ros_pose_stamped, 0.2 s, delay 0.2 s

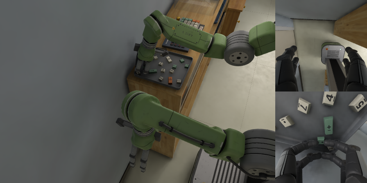R 607 -99 17, 29 12 -95, -37 93 0, 11, tips 18 -13 131, 18 14 131, -18 7 130, -18 -7 130. L 419 242 63, 0 0 -100, 0 -100 0, 126, tips 18 74 147, 18 -74 147, -18 -74 147, -18 74 147. Base. Camera 284 452 749, 31 -48 -82, -90 -43 -9
right_pose: {position: {x: 0.6069, y: -0.0987, z: 0.0168}, orientation: {x: -0.188, y: 0.970, z: 0.031, w: 0.154}}
right_gripper: {position: 0.0115}
right_thumb: {thumb_x: 0.0184, thumb_y: -0.0132, thumb_z: 0.1310}
right_index: {index_x: 0.0184, index_y: 0.0143, index_z: 0.1312}
right_middle: {middle_x: -0.0184, middle_y: 0.0068, middle_z: 0.1297}
right_ring: {ring_x: -0.0184, ring_y: -0.0067, ring_z: 0.1297}
left_pose: {position: {x: 0.4189, y: 0.2421, z: 0.0628}, orientation: {x: -1.000, y: 0.000, z: 0.001, w: 0.000}}
left_gripper: {position: 0.1261}
left_thumb: {thumb_x: 0.0184, thumb_y: 0.0740, thumb_z: 0.1466}
left_index: {index_x: 0.0184, index_y: -0.0741, index_z: 0.1465}
left_middle: {middle_x: -0.0184, middle_y: -0.0741, middle_z: 0.1465}
left_ring: {ring_x: -0.0184, ring_y: 0.0741, ring_z: 0.1465}
base: {forward: 0.0000, left: 0.0000, turn_left: 0.000}

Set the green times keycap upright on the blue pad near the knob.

right_pose: {position: {x: 0.6042, y: -0.1185, z: 0.0400}, orientation: {x: -0.029, y: 0.987, z: 0.005, w: 0.156}}
right_gripper: {position: 0.0000}
right_thumb: {thumb_x: 0.0184, thumb_y: -0.0104, thumb_z: 0.1287}
right_index: {index_x: 0.0184, index_y: 0.0092, index_z: 0.1285}
right_middle: {middle_x: -0.0184, middle_y: 0.0052, middle_z: 0.1291}
right_ring: {ring_x: -0.0184, ring_y: -0.0051, ring_z: 0.1290}
base: {forward: -0.0001, left: 0.0000, turn_left: 0.000}
